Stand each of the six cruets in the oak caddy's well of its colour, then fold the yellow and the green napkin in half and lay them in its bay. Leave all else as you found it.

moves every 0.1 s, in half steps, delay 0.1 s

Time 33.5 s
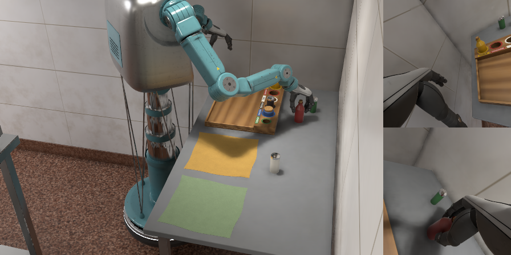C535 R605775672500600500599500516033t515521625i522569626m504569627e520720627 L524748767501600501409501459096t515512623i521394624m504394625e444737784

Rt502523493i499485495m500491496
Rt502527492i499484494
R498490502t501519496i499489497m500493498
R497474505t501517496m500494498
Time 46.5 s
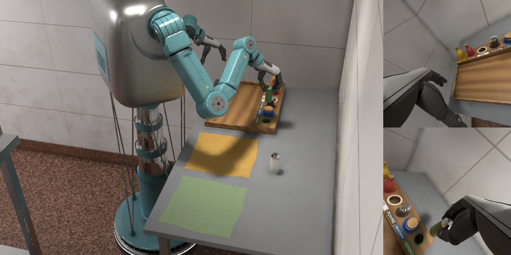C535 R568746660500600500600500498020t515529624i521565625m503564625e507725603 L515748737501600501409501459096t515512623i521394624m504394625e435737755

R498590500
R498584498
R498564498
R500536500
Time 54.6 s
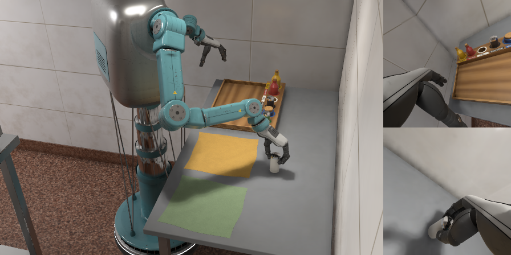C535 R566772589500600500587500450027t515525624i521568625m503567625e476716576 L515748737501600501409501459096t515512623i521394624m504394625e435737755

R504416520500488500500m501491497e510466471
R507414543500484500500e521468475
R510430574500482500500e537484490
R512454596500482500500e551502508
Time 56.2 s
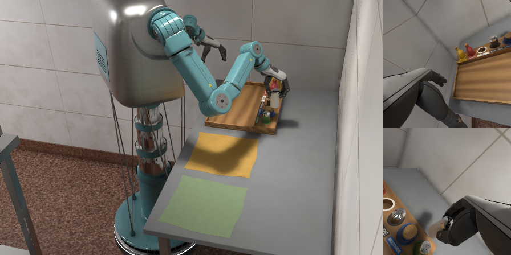C535 R576748671500600500600500493027t515525624i521567625m504567625e514725612 L515748737501600501409501459096t515512623i521394624m504394625e435737755

R514490612500486500500e538492584
R514494612502484500500
R514502612502484500500
R511524600500482500500
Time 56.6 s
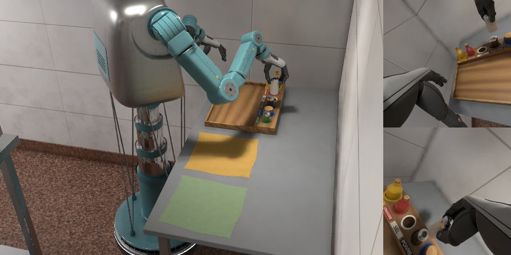C535 R579747691500600500600500502027t515525624i521567625m504567625e520723630 L515748737501600501409501459096t515512623i521394624m504394625e435737755

R509556580500482500500
R506574548502484500500
R502570520502488500500
R500548502502492500500
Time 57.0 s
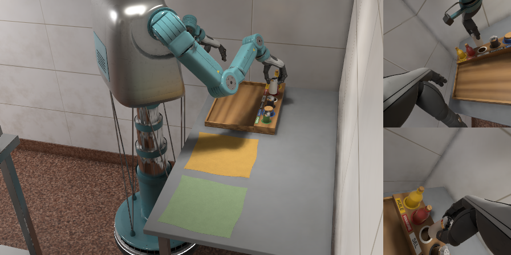C535 R580760703500600499599500514027t515525624i521567625m504567625e519723637 L515748737501600501409501459096t515512623i521394624m504394625e435737755

R500524498
hold
Rt501526491
hold
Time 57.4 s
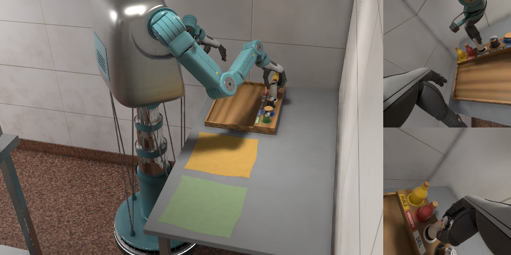C535 R580763703500600500599500515027t514525624i521567625m504567625e518724636 L515748737501600501409501459096t515512623i521394624m504394625e435737755

hold
R500500500
R498504500
R498508500
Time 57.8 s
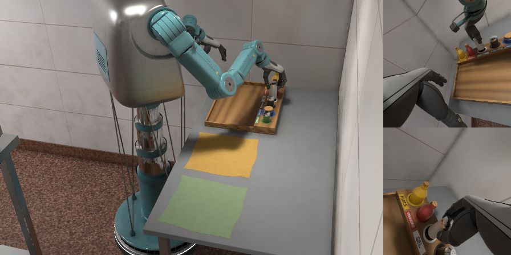C535 R580763703500600500599500515027t514525624i521567625m504567625e518724636 L515748737501600501409501459096t515512623i521394624m504394625e435737755

R498510500
R500510500
R500510500
R500510500
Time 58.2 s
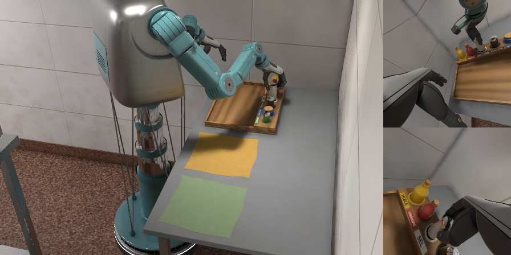C535 R580766703500600500599500515027t514525624i521567625m504567625e518724636 L515748737501600501409501459096t515512623i521394624m504394625e435737755

R500512500
R500512500
R500512500
R500510500
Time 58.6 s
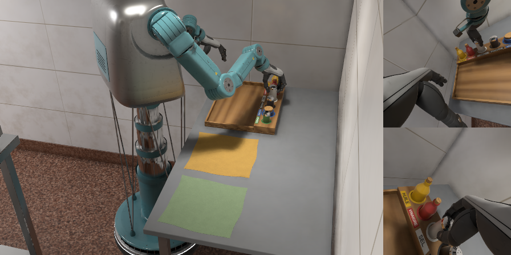C535 R580768703500600500599500515027t514525624i521567625m504567625e517725637 L515748737501600501409501459096t515512623i521394624m504394625e435737755

R500510500
R500510500
R500510500
R500510500
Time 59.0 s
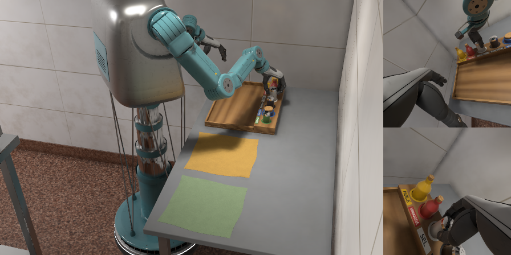C535 R580770703500600500599500515027t514525624i521567625m504567625e517725637 L515748737501600501409501459096t515512623i521394624m504394625e435737755

R500510500
R500510500
R500508500
R500506500
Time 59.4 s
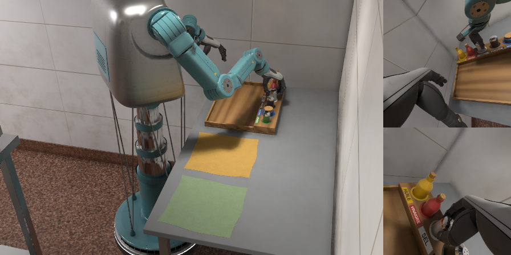C535 R580773703500600500599500515027t514525624i521567625m504567625e516725637 L515748737501600501409501459096t515512623i521394624m504394625e435737755

Rt503526492
hold
hold
R500500500500498500500t502513497i500491498m500495499 Lt500495501i500505501m500506500
R500500500500496500500t499500500i500500501m500499500 Lt500489501i500511501m500511500
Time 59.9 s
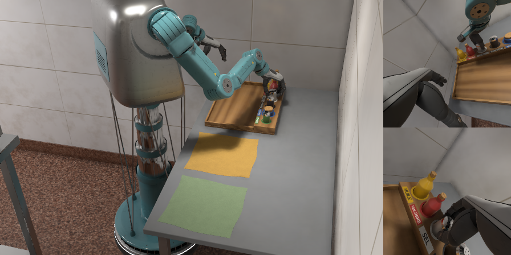C535 R580773703500600500599500516028t514525624i521568626m504567625e516725637 L515748737501600501409501459096t515509624i521397625m504397625e435737755

Rt500499500i500501500m500501500 Lt500489501i500512501m500512500
R500498500t500499500i500502500m500502500 Lt500498500i500503500m500499500
R500484498t500499499i500502499m500503499 Lt500490501i500505501m500502500
R499468494500498500500t500498500i500503500m500503500e511494485 L502500498t500498500i500502500m500503500
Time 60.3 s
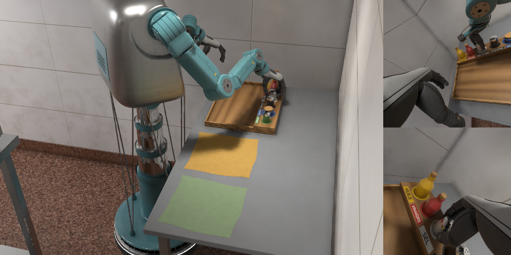C535 R580771703500600500599500517033t514522624i521570626m504570625e516725636 L515748737501600501409501459080t515499625i521406626m504403625e435737755

R494450481500492500500t500492500i500508500m500508500 L514506489t500496500i500504500m500505500
R490442461500484500500t501488500i500512500m500513500 L532512477t500500499m500505500
R483454438500482500500t501490500 L553520460t500491500i500504500
R478474419500482500500 L569526448500498500500t500499500i500500499m500502500
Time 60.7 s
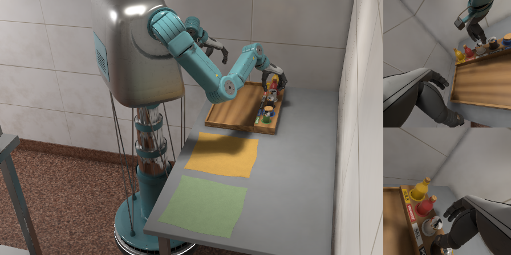C535 R577761693501600500596499528055t514512624i521582626m504582625e518724626 L523751731501600501409501459070t515494625i521410626m504409625e440736751

R474494409500482502500 L579532440
R474502407500484502500 L583532439i500498500e569478469
R475504411498486500500 L581532438e580468491
R477504419498486500500 L578530442498498498500e582462503
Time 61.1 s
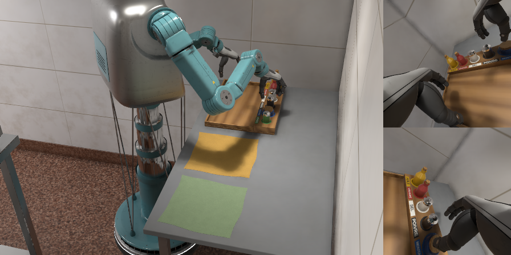C535 R572760676500600500593500537057t515510624i521582626m504583625e513722604 L538757720500600501409501458073t515496625i521409625m504409625e455732744

R480504435500488500500 L564526454e570464501
R486504452500492500500 L546518468e553470499
R493502475 L523508483500500500500e529482500
L509502494
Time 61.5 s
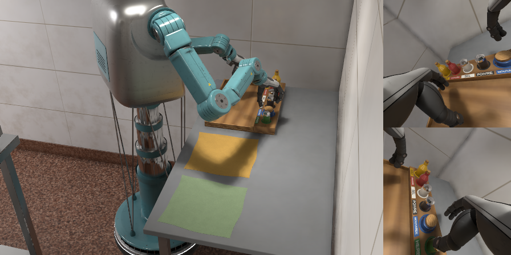C535 R569761666501600500590499543058t515510624i521583626m504583625e510718593 L548761713500600501410500457073t515497625i521409626m504409625e466726744

hold
hold
hold
B500500497
B499501489
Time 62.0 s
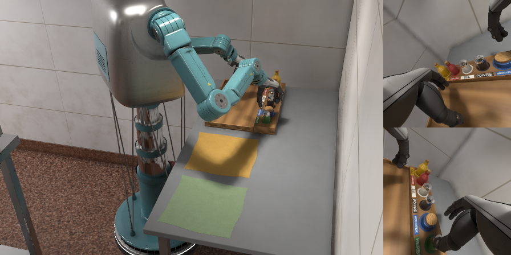C535 R569761666501600500590500543058t515510624i521583626m504583625e509718592 L548761712500600500410500457073t515497625i521409626m504409625e466726744

B497502477
B495502465
B494503454
B493504444
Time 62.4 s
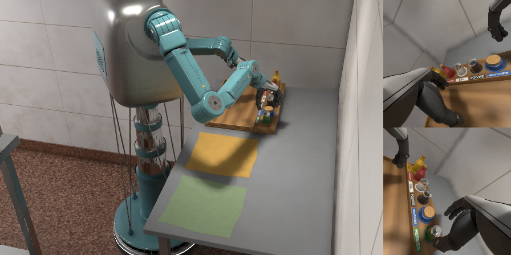C535 R566761656500600500594500535058t515510624i521583626m504583625e498718586 L548761704500600500406500465073t515497625i521409626m504409625e470726741

B492504436
B491504430
B490505426
B490505424
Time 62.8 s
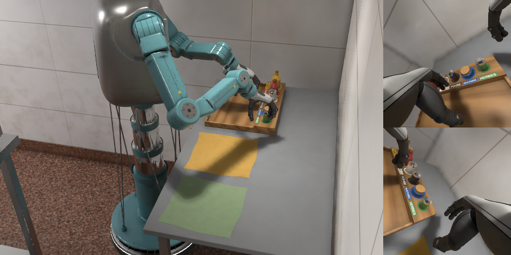C535 R554761632500600500599500516058t515510624i521583626m504583625e473718577 L547761683500600500401500484073t515497625i521409626m504409625e478726734

B490505423
L500500502 B490505425
B491505429
B492504435
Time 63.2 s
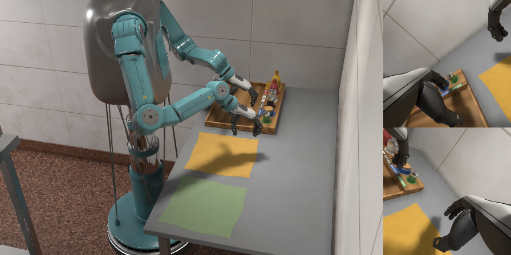C535 R535761608500600500600500493058t515510624i521583626m504583625e444718573 L539761659500600500400500507073t515497625i521409626m504409625e484726725

B492504442
B493503451
B495502461
B497501473
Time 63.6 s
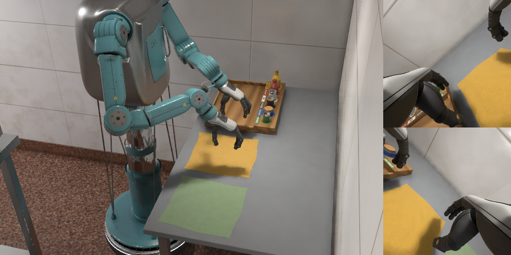C535 R517761593500600500597499477058t515510624i521583626m504583625e423718574 L530761643501600500403500523073t515497625i521409626m504409625e487726718

B498501485
hold
hold
hold
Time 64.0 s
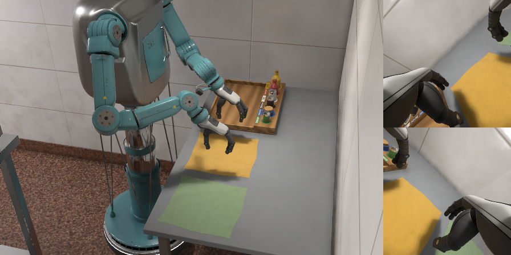C535 R513761591500600500596500473058t515510624i521583626m504583625e420718575 L528761640501600500404500527073t515497625i521409626m504409625e487726717

hold
hold
hold
R500512500t500496500i500505500m500505500 L500512500e509498504
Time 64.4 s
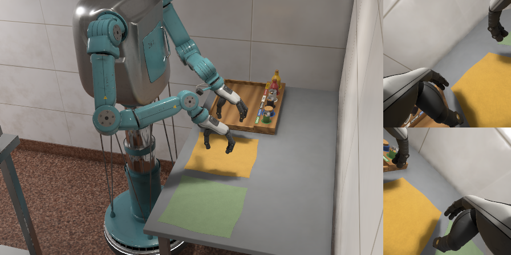C535 R513761591500600499596500473058t515510624i521583626m504583625e420718574 L528761640500600500404500527073t515497625i521409626m504409625e487726717

R502528500t500493500i500508500m500508500 L500528500e517494511
R502544502 L502544502e523492513
R502556502 L500556502e523490511
R500568500 L500566502e522488509
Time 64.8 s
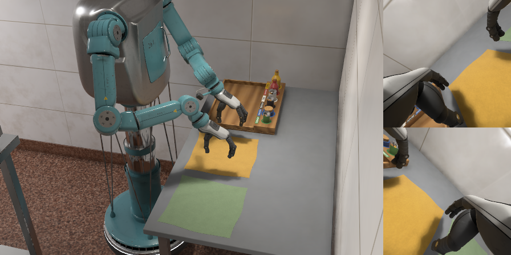C535 R514769591500600500596500473071t515504624i521590626m504591625e420720577 L528770640501600500404500527073t515497625i521409626m504409625e491724719

R502572500 L500570502e519488504
R502566502500498500500 L503568503e514490499
R502556502 L503558503e509492496
R500542500 L500542500e507494492
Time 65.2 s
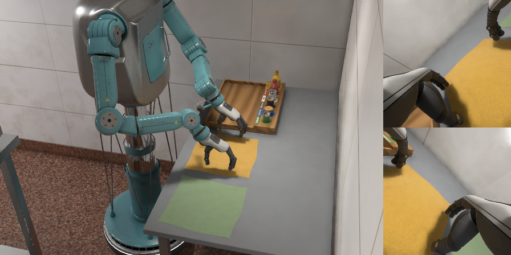C535 R514784591500600500596500474072t515504624i521590626m504591625e420723581 L529785641501600500404500527073t515497625i521409626m504409625e494722719

R500528500 L500526500e505496495
R500514500 L500512500e503496497
hold
Rt501500500m501501501 L500508502500498502500
